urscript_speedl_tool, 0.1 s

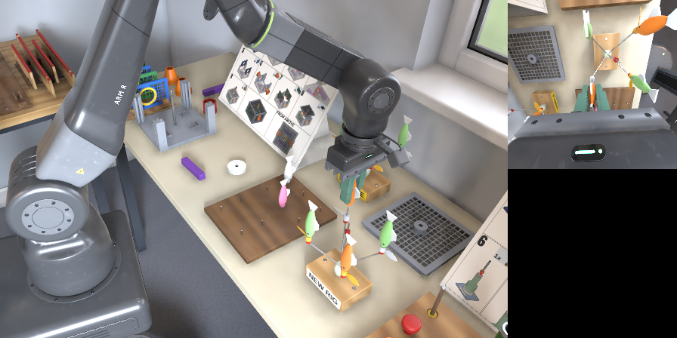R 187 591 645, 0 100 0, -81 0 -58, 13. Base. Camera 1548, 1 64 77, 100 -1 0

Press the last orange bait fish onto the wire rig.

speedl(in_tool([0.006, -0.001, 0.018, 0.00, 0.00, 0.00]), a=5)
rq_move(255)
set_base([0.000, 0.000, 0.00])
